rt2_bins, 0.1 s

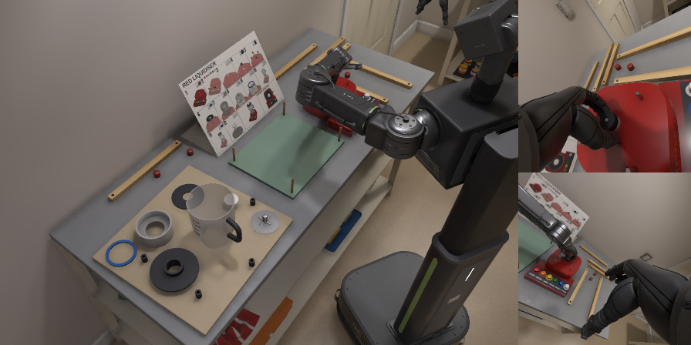R 449 -155 1286, 0 0 -100, 94 35 0, 81, tips 13 -10 103, 18 89 104, 3 90 105, -11 90 102, -24 88 86. L 640 68 959, -2 1 -100, -96 27 2, 36, tips 12 -15 104, 20 -64 106, 5 -64 105, -8 -34 54, -18 -32 48. Base. Camera -583 884 2051, 62 -26 -74, -40 -92 -1

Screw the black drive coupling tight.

0 128 128 128 128 128 128 0 128 128 128 128 128 128 128 128 128 128 128 128 128 128 128 128 128 128 128 127 132 141 128 128 128 128 128 128 128 128 128 128 128 128 128 128 129 128 128 128
